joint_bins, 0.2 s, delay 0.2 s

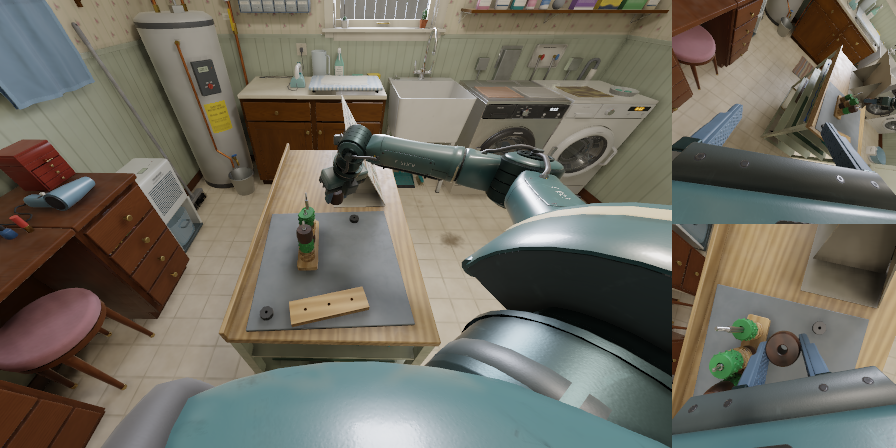R joints 65 58 -69 95 -118 72 40, 558 -337 155, 40 -3 -92, -7 -100 0, 41. L joints -15 55 58 123 -83 93 9, 355 413 347, 65 -41 -64, -23 -91 35, 110. Torso joints 482. Base. Head -32 44. Camera 98 -44 574, 61 -38 -70, -54 -84 0

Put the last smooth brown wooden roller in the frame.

134 117 129 128 128 140 136 82 128 128 128 128 128 128 128 255 128 128 128 128 128 128
